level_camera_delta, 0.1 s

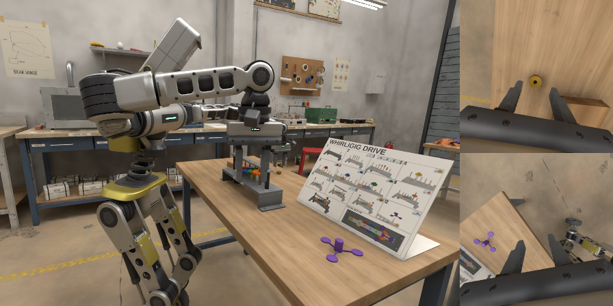R 52 161 496, 0 100 0, -100 0 -8, 43. L 293 346 1298, 0 100 0, -91 0 -42, 51. Base. Camera 407, 1 22 98, 100 -2 0

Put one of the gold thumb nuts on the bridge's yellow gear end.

R500500500 L501513501500500500500 B500500500
